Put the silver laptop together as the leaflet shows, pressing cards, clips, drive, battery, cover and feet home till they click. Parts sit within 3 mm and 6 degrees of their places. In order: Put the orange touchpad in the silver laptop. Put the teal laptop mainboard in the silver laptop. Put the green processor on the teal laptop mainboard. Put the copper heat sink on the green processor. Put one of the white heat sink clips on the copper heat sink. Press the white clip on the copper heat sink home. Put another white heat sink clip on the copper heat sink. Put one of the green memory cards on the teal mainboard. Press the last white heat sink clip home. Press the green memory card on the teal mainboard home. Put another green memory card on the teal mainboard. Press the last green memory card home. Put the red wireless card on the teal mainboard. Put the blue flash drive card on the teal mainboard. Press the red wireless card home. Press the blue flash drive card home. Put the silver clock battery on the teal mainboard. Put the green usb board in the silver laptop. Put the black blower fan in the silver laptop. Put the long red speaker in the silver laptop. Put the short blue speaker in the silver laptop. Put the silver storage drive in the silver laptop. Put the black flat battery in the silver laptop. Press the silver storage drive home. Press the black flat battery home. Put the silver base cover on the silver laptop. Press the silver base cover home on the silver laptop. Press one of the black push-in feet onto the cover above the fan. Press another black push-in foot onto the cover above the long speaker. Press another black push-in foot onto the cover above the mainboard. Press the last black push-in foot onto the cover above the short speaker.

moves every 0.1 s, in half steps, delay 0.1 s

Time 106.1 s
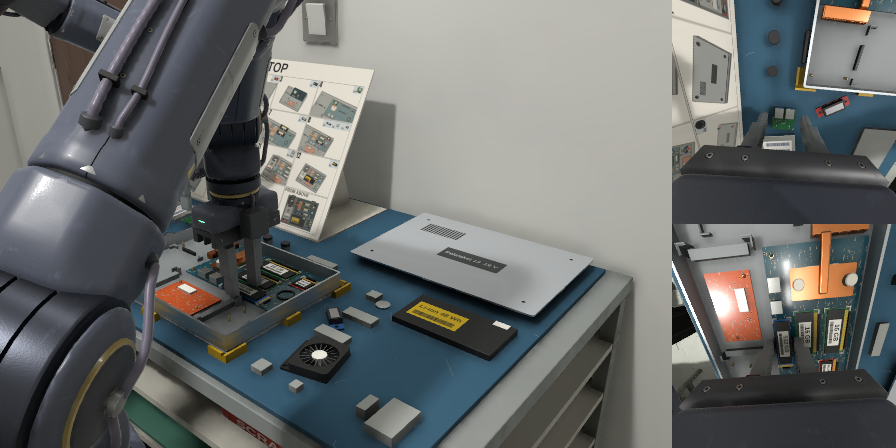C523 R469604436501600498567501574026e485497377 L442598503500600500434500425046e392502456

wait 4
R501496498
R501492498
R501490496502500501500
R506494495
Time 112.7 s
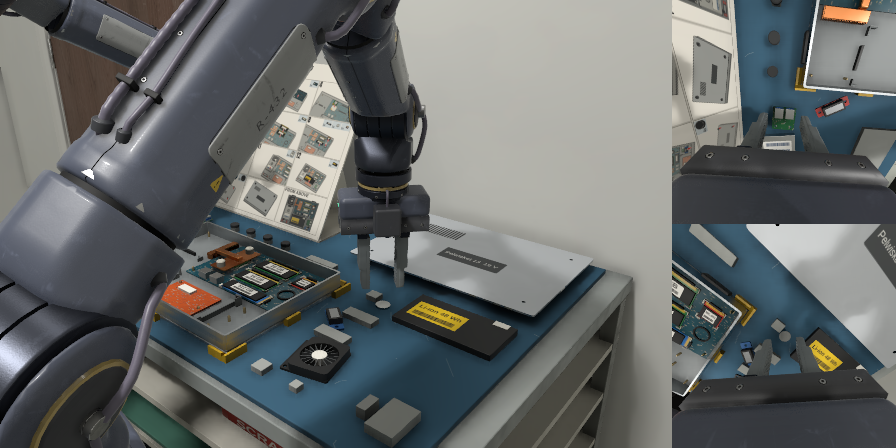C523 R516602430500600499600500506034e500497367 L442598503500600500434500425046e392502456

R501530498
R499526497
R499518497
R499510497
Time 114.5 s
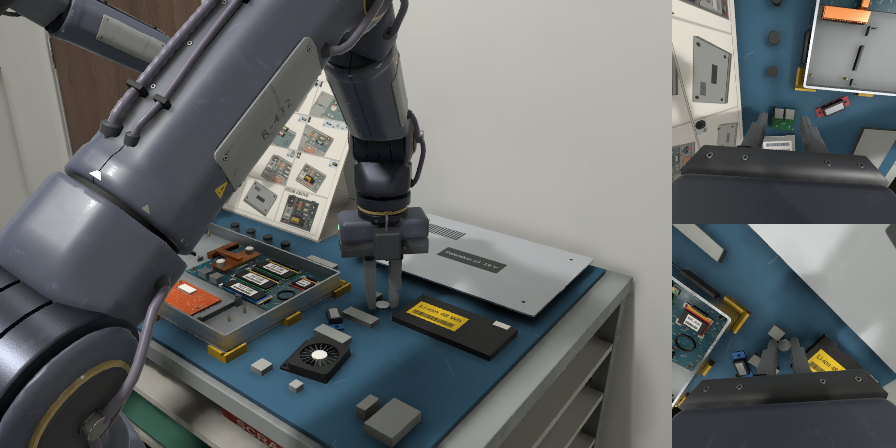C523 R517609430500600499600500506018e501501370 L442598503500600500434500425046e392502456

R501480498 L499500497
R499458497502502501500 L496500499
R488438498502504501500
R471436499500510500500
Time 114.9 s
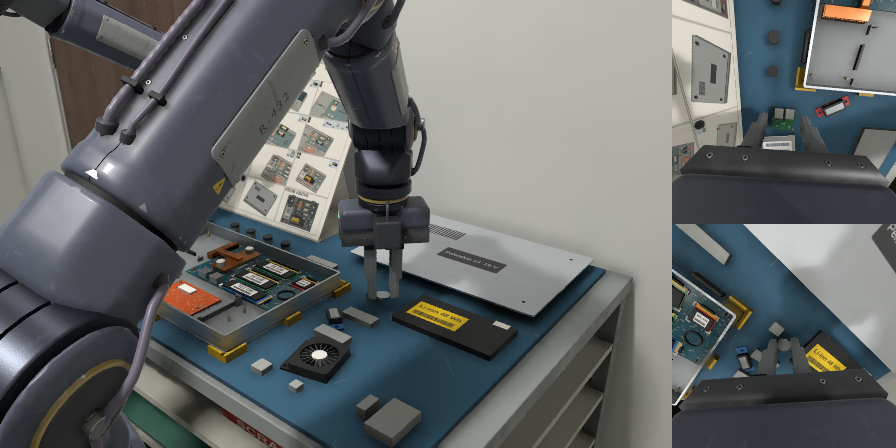C523 R517603430500600500600500505018e500499368 L441599504500600500434500425046e392502456

R434454504498522499500
R400480506498532499500
R378502508500540500500
R376514507499542502500
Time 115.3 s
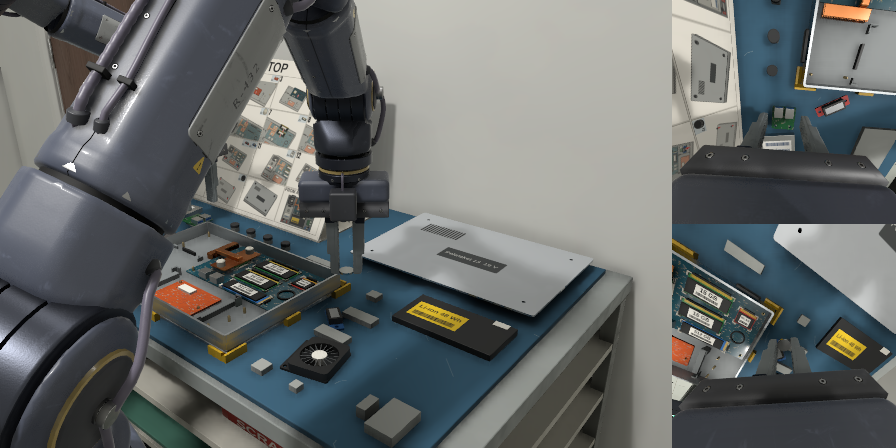C523 R501596431501600499599499488018e492492367 L441599504500600500434500425046e391502456

R406520506499532502500
R438520504500520500500
R473514500502510501500
R492504498
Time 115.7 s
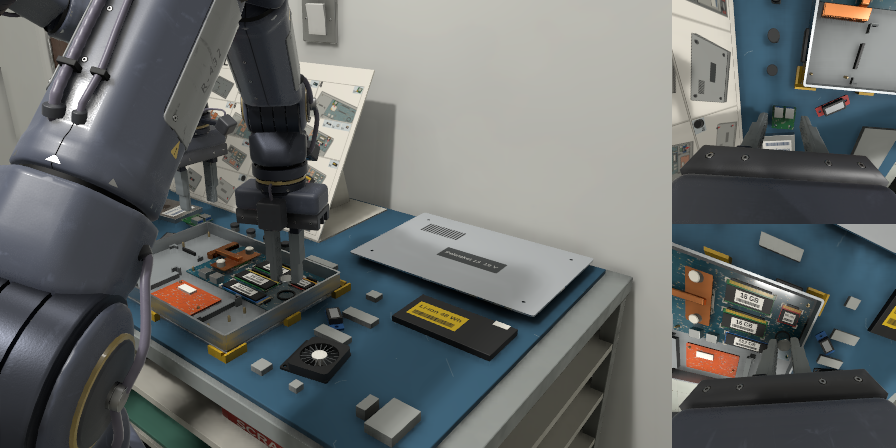C523 R484600433501600499595499468018e482491372 L441599504500600500434500425046e392502456

hold
R501498498500500500500
hold
hold
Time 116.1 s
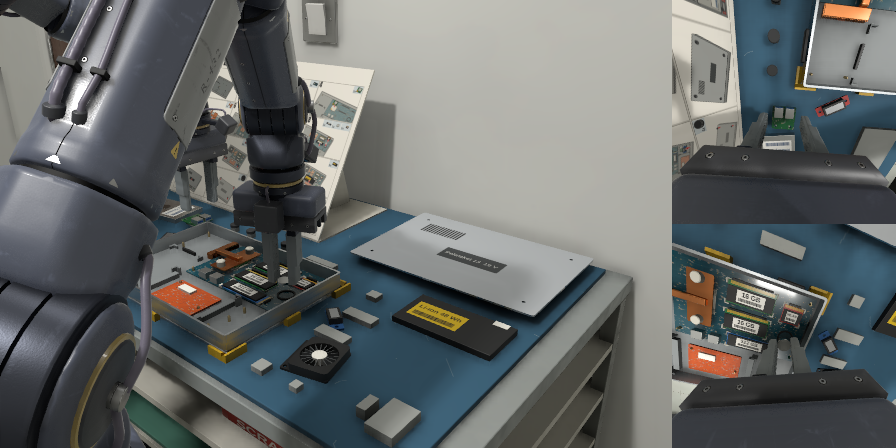C523 R484600433500600499595500468018e481491373 L441599504500600500434500425046e392502456

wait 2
R501506496 L501506496
R501514496 L501514496
R501520496 L499520496
R501520498 L499520497
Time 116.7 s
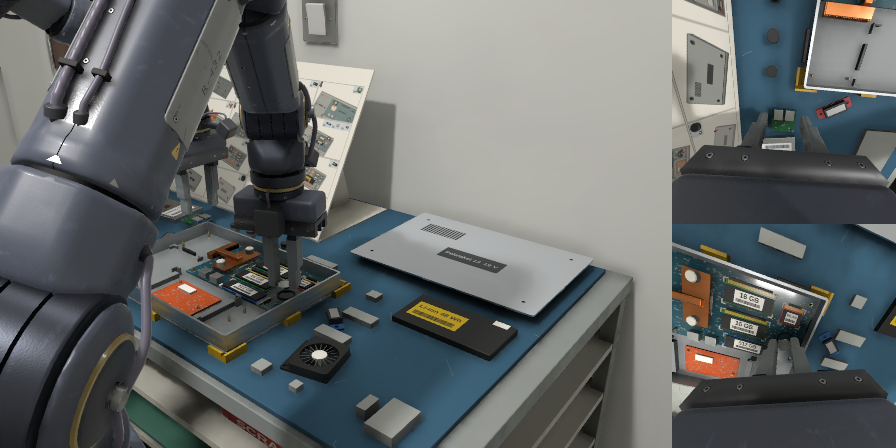C523 R484602433500600499595499468018e481491373 L442601503500600500434500425046e392503456

R501516498 L499520497
R501508498 L499518497
R501502498 L499512497
L501508498
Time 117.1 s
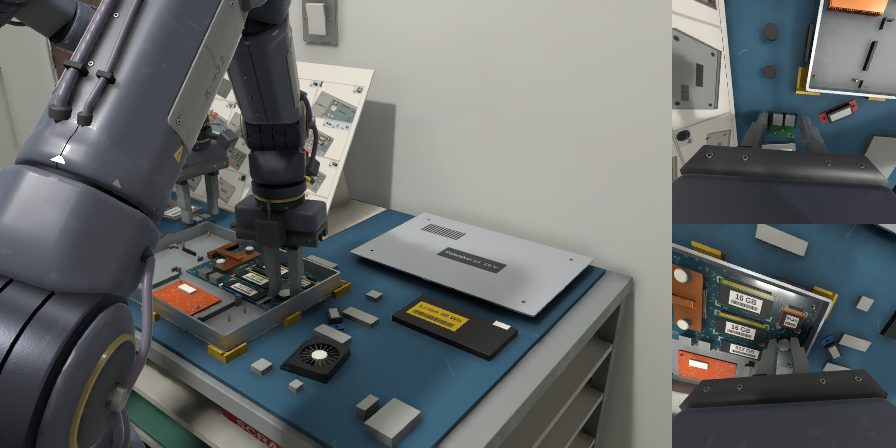C523 R484605433500600499595499468018e482493375 L441605503500600500434500425046e393505457

hold
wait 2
R499498497500500500510 L499498497500500500482
R499496497500500500507
hold
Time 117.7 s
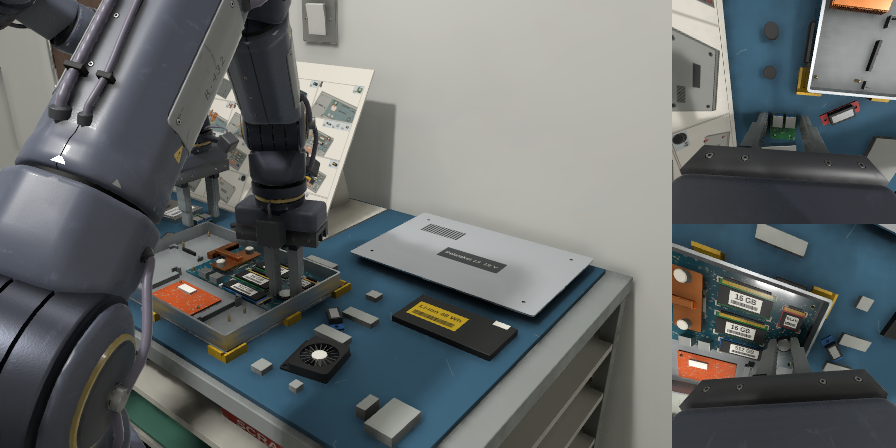C523 R484605433500600499595499468018e482493375 L441606503500600500434500425046e393505458

R501498498
hold
hold
L501496498502500501496
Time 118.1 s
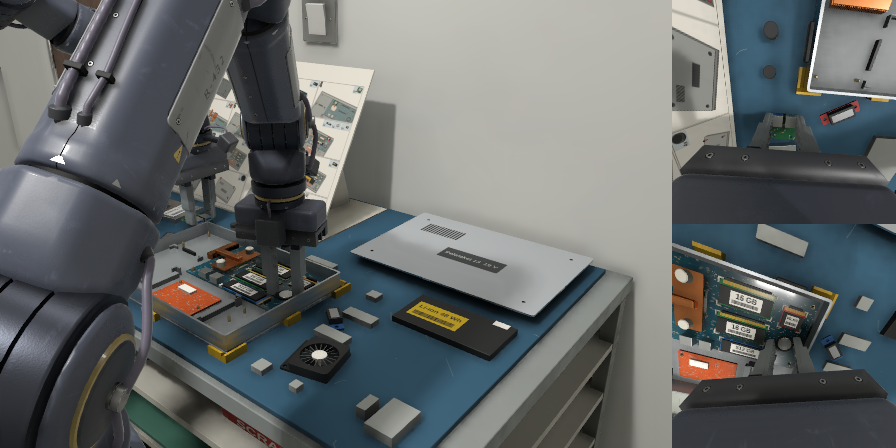C523 R484605433500600499595499468025e482493375 L441606503500600500434500425031e393505458

hold
hold
L499498496
hold
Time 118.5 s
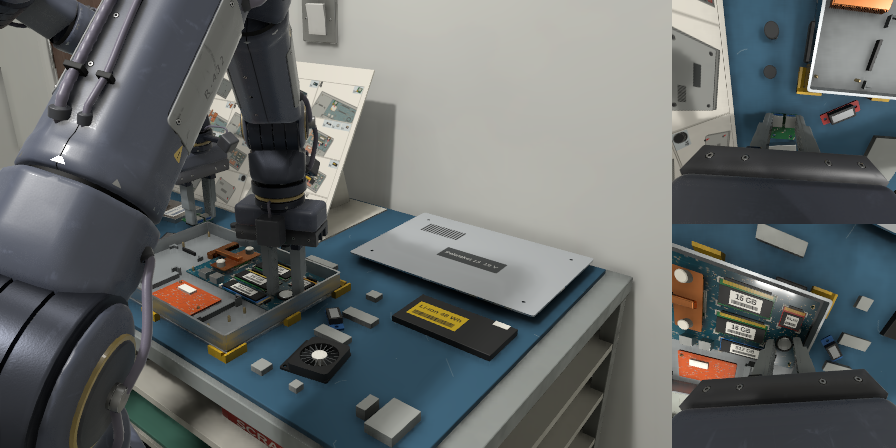C523 R484605433500600499595499468025e482493375 L441606504500600500434500425031e393505457

hold
R501480498 L501480498
R502460494 L501460496
R513446477500504500500 L506442481
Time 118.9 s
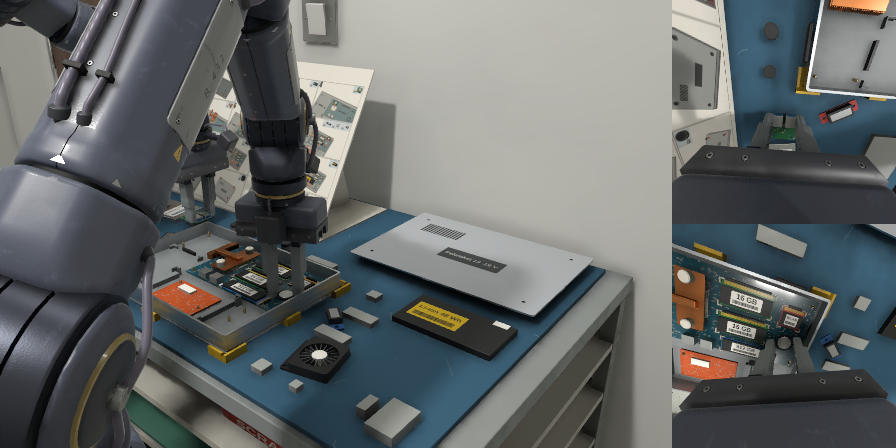C523 R484603433500600499595499468025e482492374 L441604503500600500434500425031e393504457

R529446455500510500500 L515438459
R552464426502520501500 L530456424
R568486402502526501500 L540482393
R580500385500530500500 L548496373
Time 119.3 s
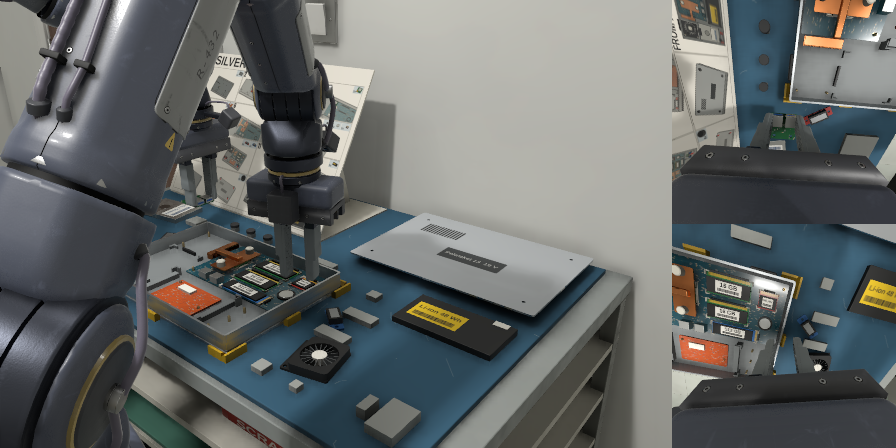C523 R491594422500600500591500459025e483485364 L445594493500600500434500425031e391497451

R580504385500530500500 L549498371
R579512387500530500500 L549498369498502499500
R573518395500528500500 L547500370
R554516421500522500500 L547502370
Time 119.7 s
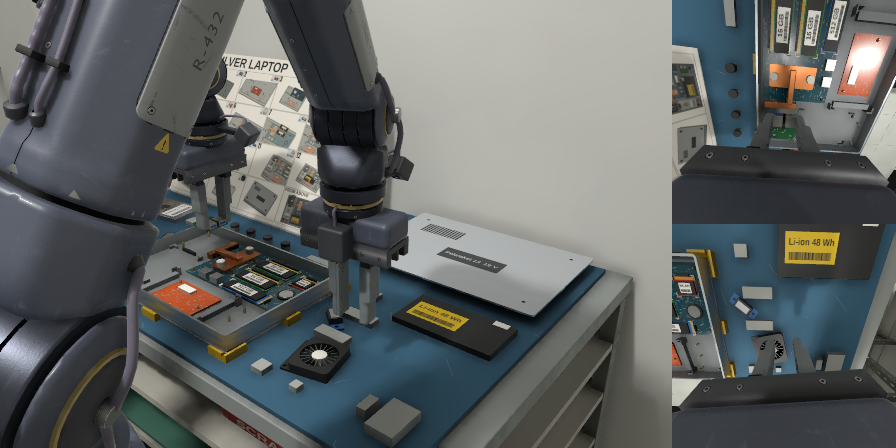C523 R506595401500600500582500442025e489480348 L454594469500600501433500425031e395490443

R533512447500514500500 L548506366
R513506477 L549510371500500500500
R504502493498502499500 L549514369
R500498500 L546516372
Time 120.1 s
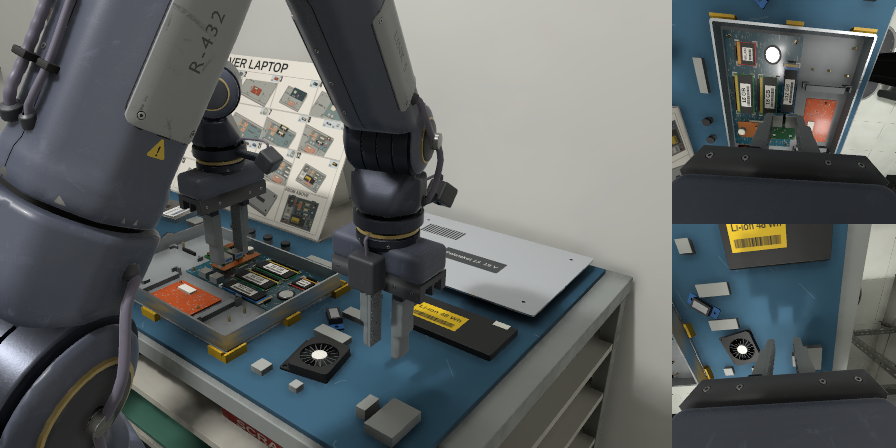C523 R514598389500600500575501433025e492480342 L466595439500600501433500426031e404487435

L543516382
L532514410
L520508443
L508502475
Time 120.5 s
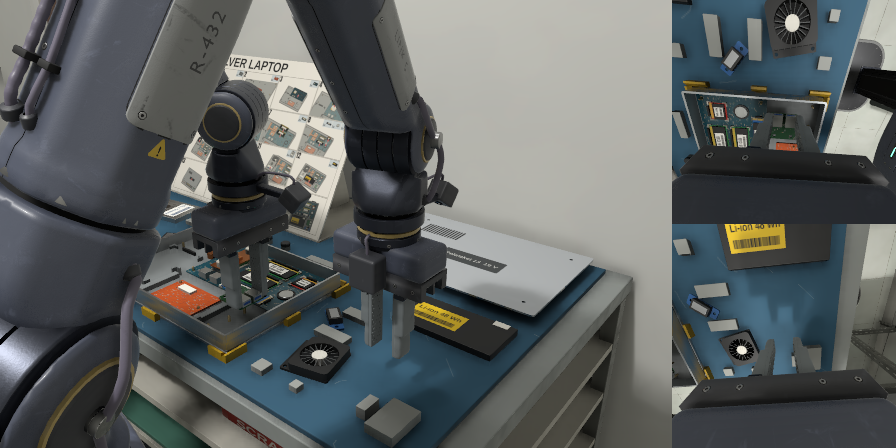C523 R514598389500600500574500433025e492480343 L473598419500600501433500426031e416487427

L500500492
hold
hold
hold
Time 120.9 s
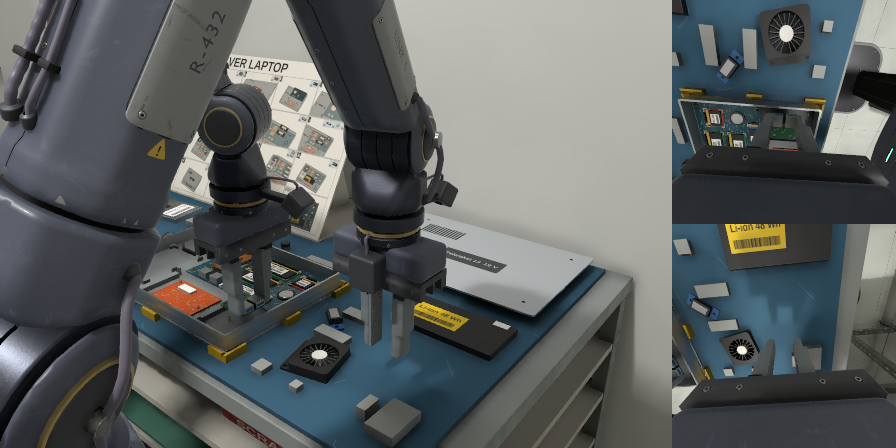C523 R514598389500600500574500433025e491480343 L474599416500600500433500426031e417487426

hold
L497500501
L495500503
hold
L498498499
hold
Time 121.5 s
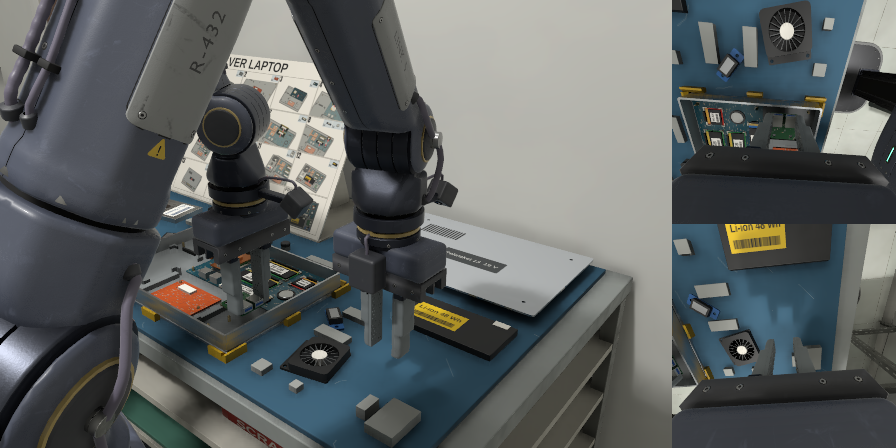C523 R514598389500600500574500433025e492480343 L474599416500600500433500426031e417487426

hold
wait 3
L497506501
L497514501
L497520501501500503500
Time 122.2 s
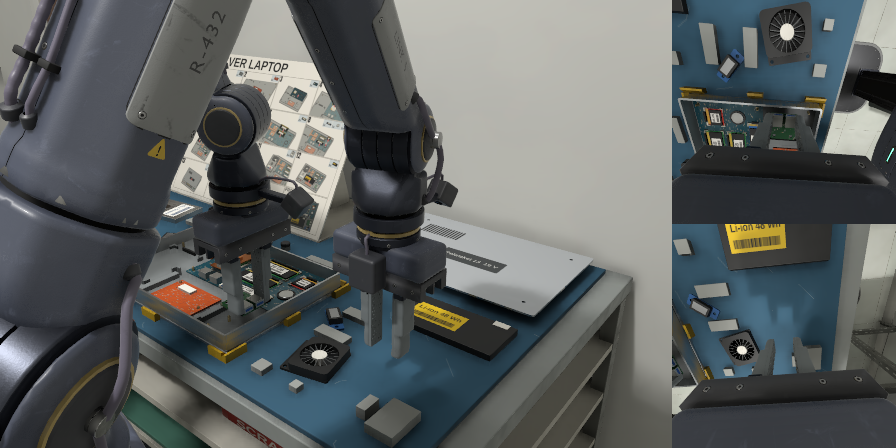C523 R514598389500600500574500433025e492480343 L474599416500600500433500426031e417487426

L497520501
L497518501
L498516499
L498512499
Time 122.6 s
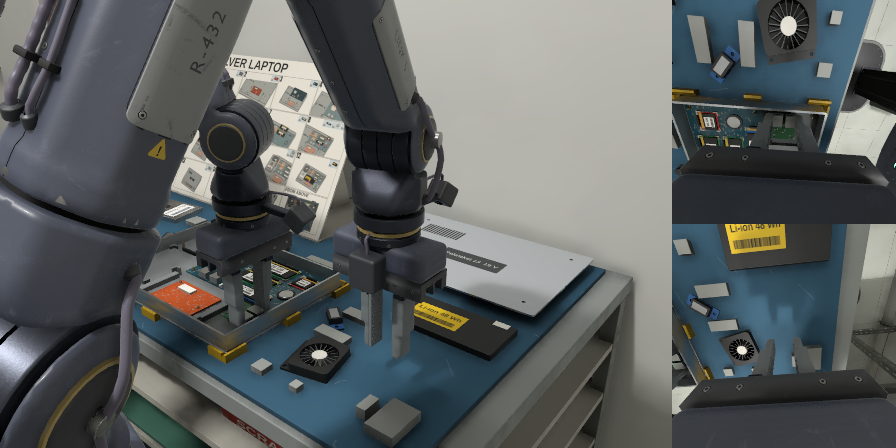C523 R514598389500600500574500433025e492480343 L474603417499600501433500426031e420489426

L498510499
hold
hold
L498500499500498500510
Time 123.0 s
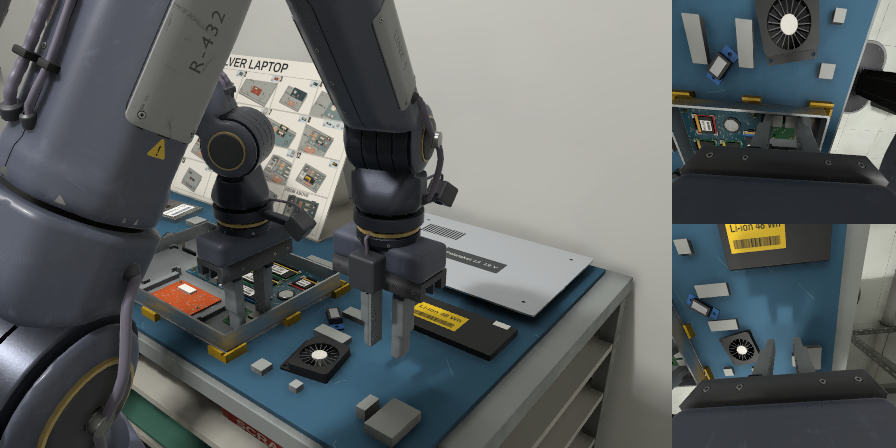C523 R514598389500600500574500433025e492480343 L474606416499600501433500426031e422490427

L498498499500498500506
L498498499500500500500
hold
L498498499
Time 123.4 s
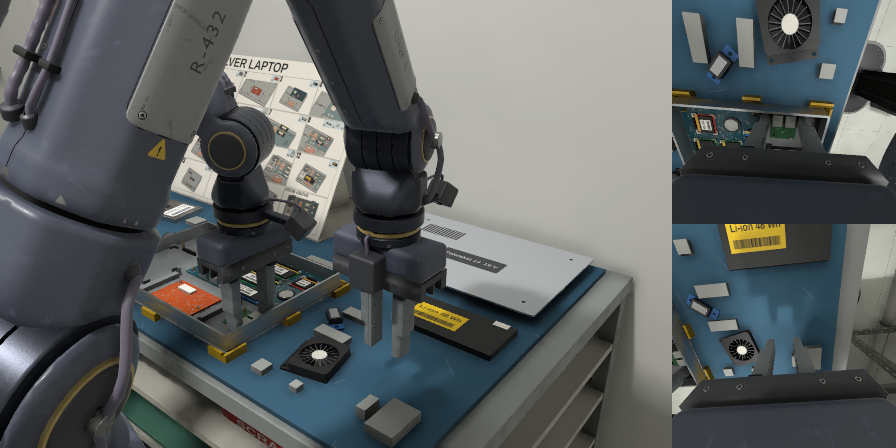C523 R514598389500600500574500433025e492480343 L474606417499600501434500425041e421490427

hold
hold
L498498499
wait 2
L498482499
R496498501500498500540 L496462501
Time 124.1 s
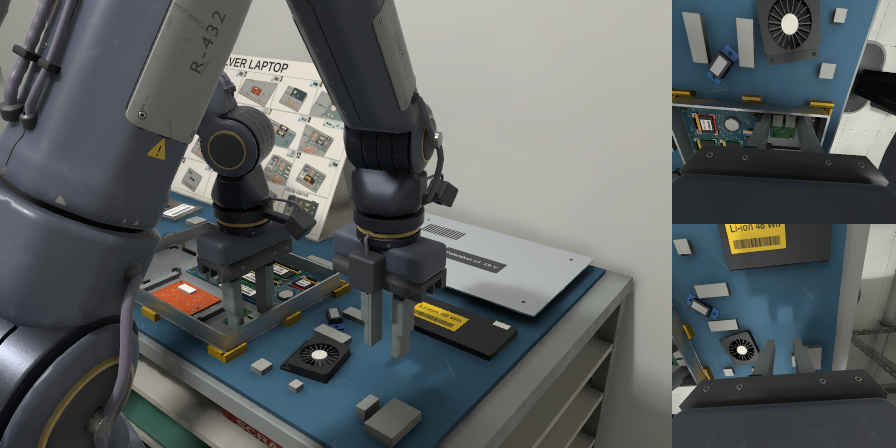C523 R514598389500600500574500433025e492480343 L474605417499600501433500425037e421490427

R481494507500494500500 L486446510500498500500
R464490516500488500500 L471442525500494500500
R435492532500478500500 L446458552500488500500
R416498541500470500500 L422482574500484500500
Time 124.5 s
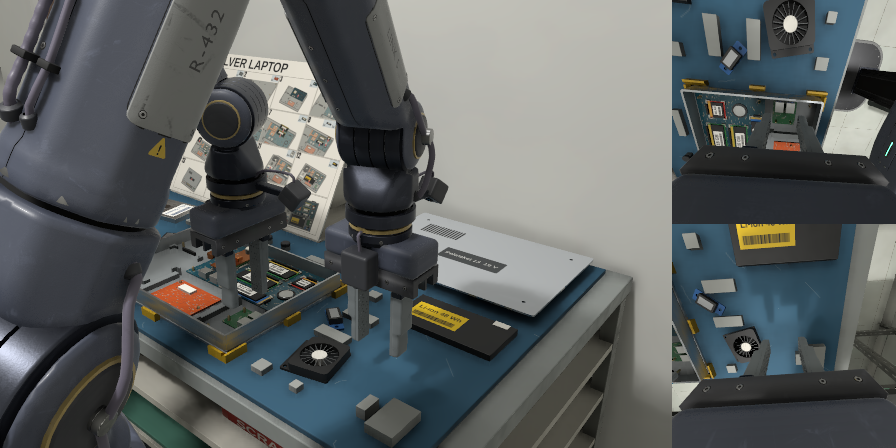C523 R511597391500600500577500436047e490479343 L472596419499600501435500424037e414486427

R424508535500474500500 L409498589500480500500
R447512523500482500500 L406500594501478498500
R474510511 L403500595500478500500
R491502503 L402498593500480500500
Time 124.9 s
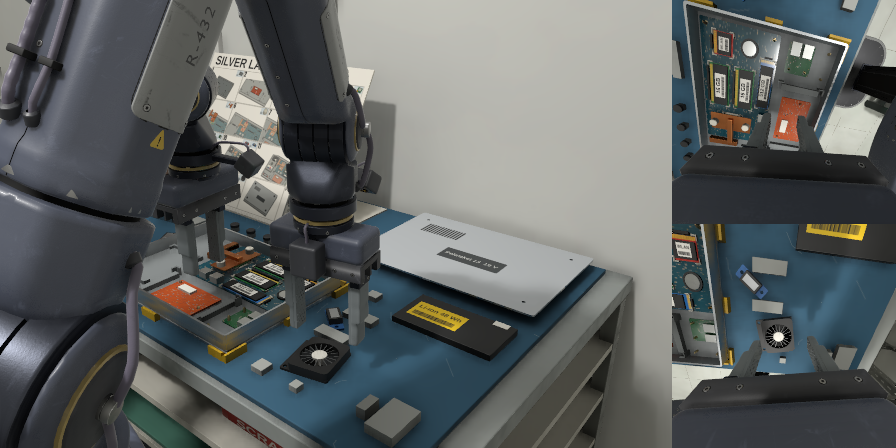C523 R497598398500600499587500451065e487479348 L455594436499600500445500416037e398482431

R498498499 L405498590500480500500
L404500592502480501500
L406504594502480501500
L406506594500478500500
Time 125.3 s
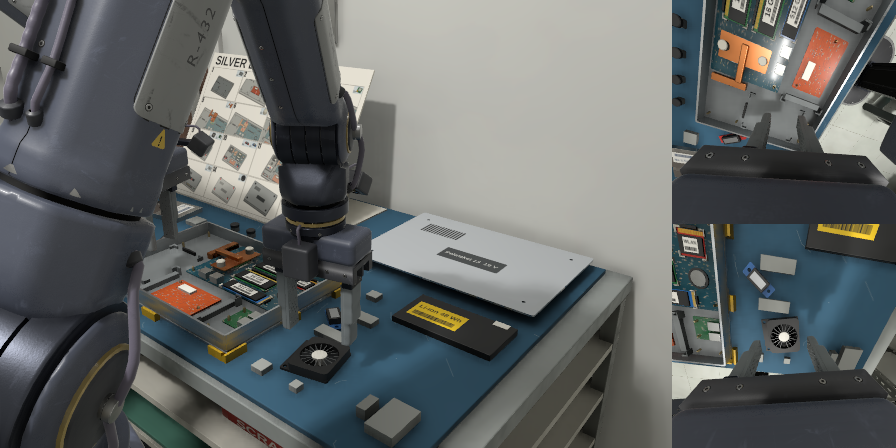C523 R496599399500600499587500451065e487480349 L435594455500600500458500409037e384481433

L404508594500478500500
L404510592500480500500
L409510589502482501500
L416510583502482501500
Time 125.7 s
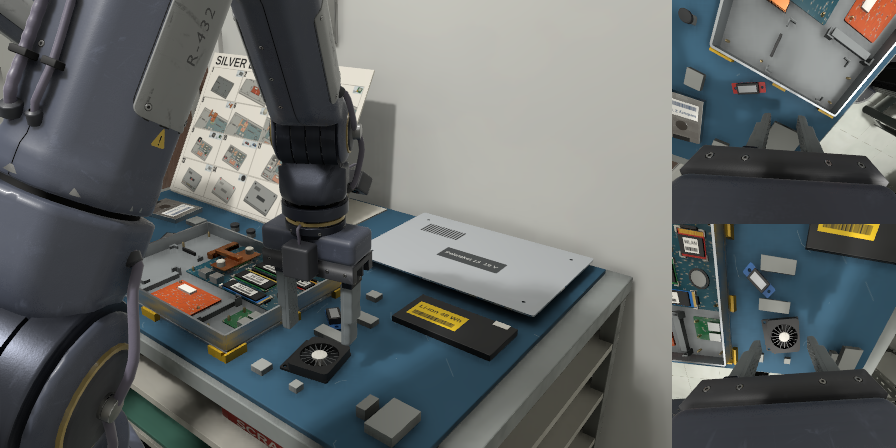C523 R496599399500600500587500451065e487480349 L416596475500600500472500404037e376482436

L439508561502486501500
L459506537500490500500
L483502514
hold
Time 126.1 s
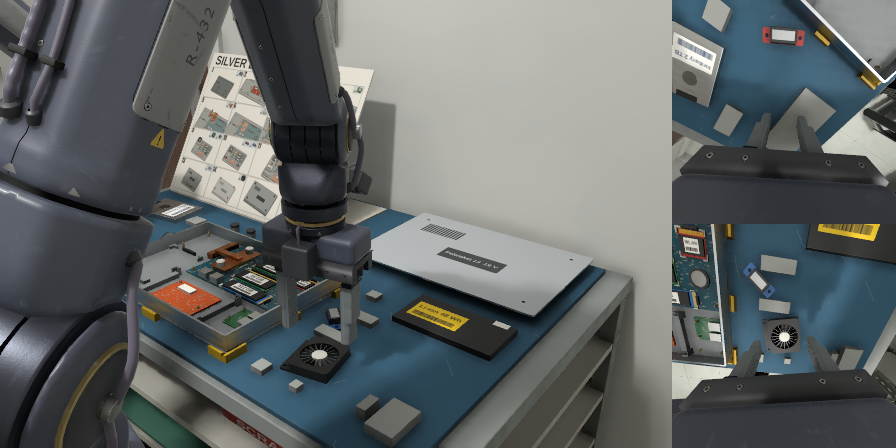C523 R496599399500600499587500451065e487480349 L402598489500600500482500402037e372486440

hold
hold
hold
hold
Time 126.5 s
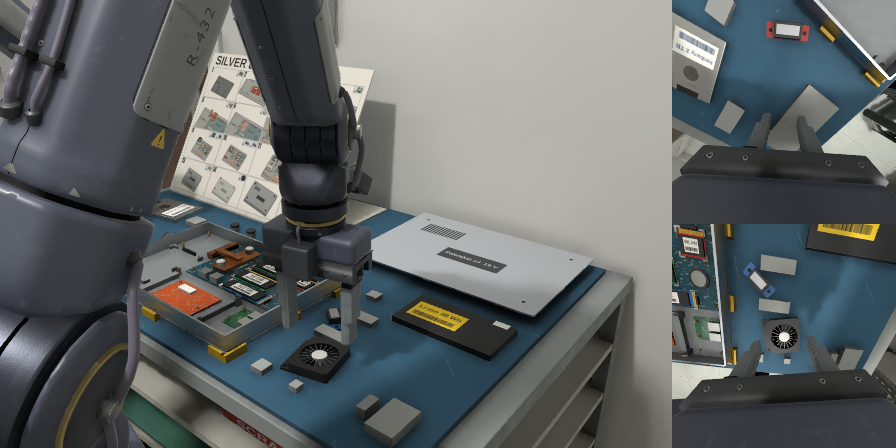C523 R496599399500600499587500451065e487480349 L402598489500600500483500402037e372486440

L501496496
hold
L501498496
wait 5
R501508498
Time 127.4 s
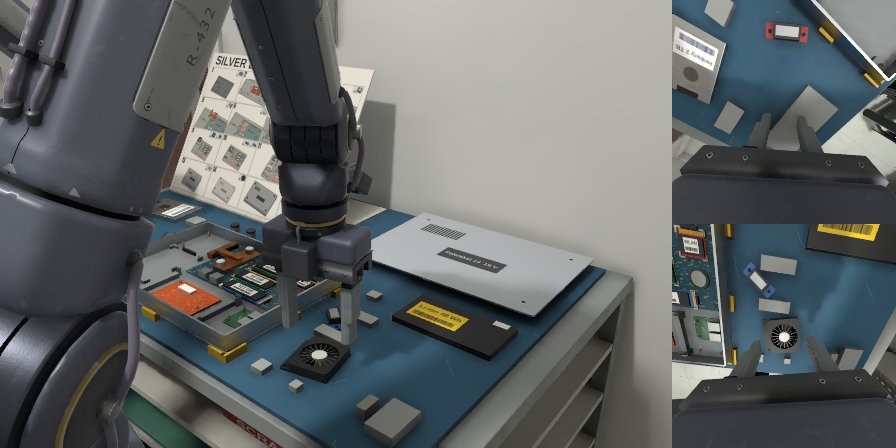C523 R496599399500600499587500451065e487480349 L402598489500600500483500402037e372486440

R499516496
R499524496
R499524496
R499524496
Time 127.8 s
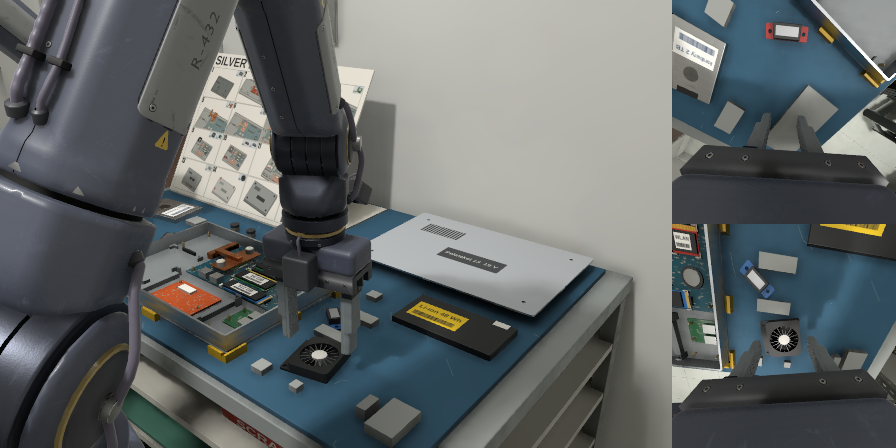C523 R496602398500600499587500451065e487481351 L402598489500600500483500402037e372486440

R499520497
R499514497
R501508498
R501504498
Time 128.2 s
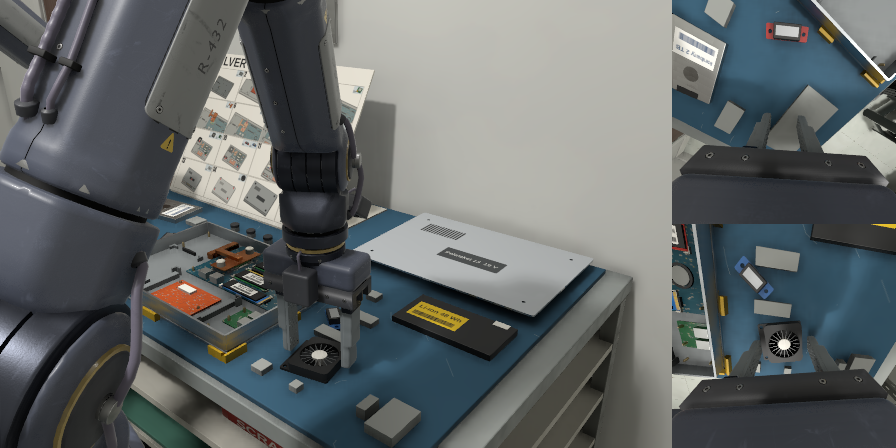C523 R496606398500600499587500451065e488482355 L402598489500600500483500402037e372486440

hold
L501498498
hold
R499498497500500500482
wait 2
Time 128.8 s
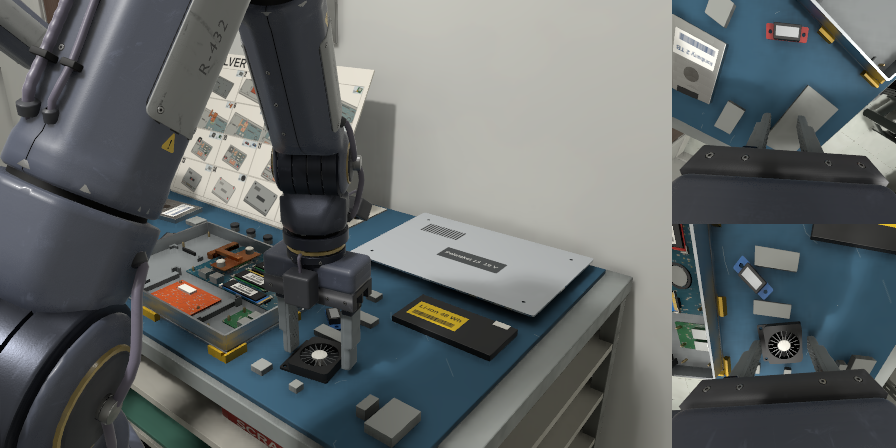C523 R496607398500600499587500451065e488483355 L402598489500600500483500402037e372486440

hold
hold
hold
R501480498502500501496
R501460498
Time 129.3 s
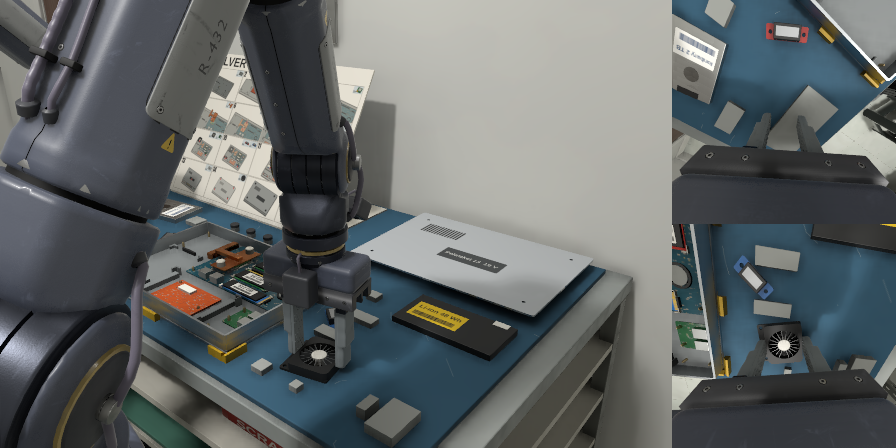C523 R496607398500600499587500451051e488483355 L402598489500600500483500402037e372486440

R494438506
R485430522
R466448556498504499500
R448476586498508499500
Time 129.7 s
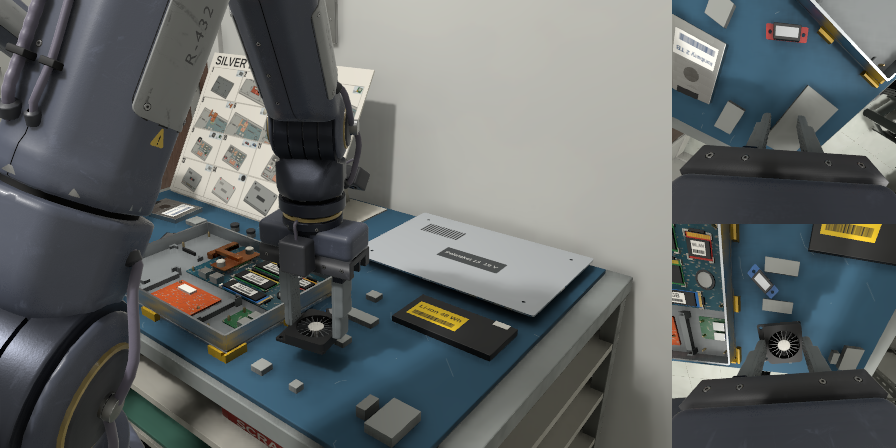C523 R495596400500600500587501451051e486479348 L402598489500600500483500402037e372486440

R433494607500508500500
R429498614502510501500
R428500616502510501500
R428500618502510501500
